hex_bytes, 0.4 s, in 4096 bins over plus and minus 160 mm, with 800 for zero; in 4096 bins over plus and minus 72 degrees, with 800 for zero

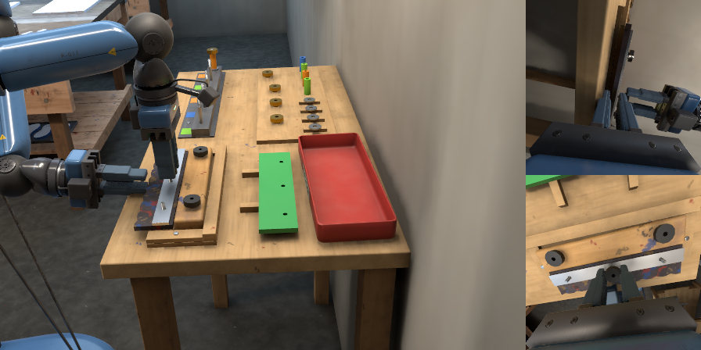R -182 432 828, 1 100 1, -1 1 -100, 27. L -241 469 847, 99 10 2, 10 -99 0, 15. Base. Camera 492, -2 48 88, 100 4 0

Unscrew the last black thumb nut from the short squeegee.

8008017B0800800800FFF800800800800800800D5C800800800
